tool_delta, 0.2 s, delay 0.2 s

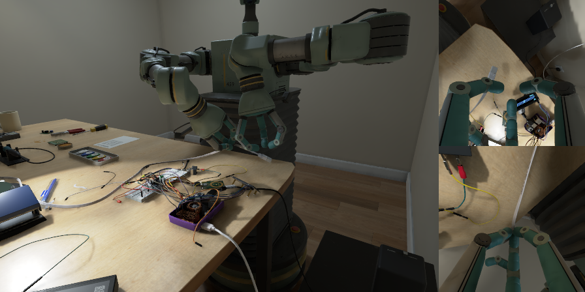R 22 208 671, 52 72 46, 27 -65 71, 0, tips 0 -8 148, 9 6 148, -2 6 146. L 109 202 597, 19 97 -18, 70 -26 -66, 29, tips 0 22 132, 20 -11 133, -19 -11 132. Camera 279, -1 31 95, 100 3 0

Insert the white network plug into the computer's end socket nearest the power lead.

R500500500500500500507t500517491i479488486m513487489 L489515483502500500505t500503500i502498500m497498500
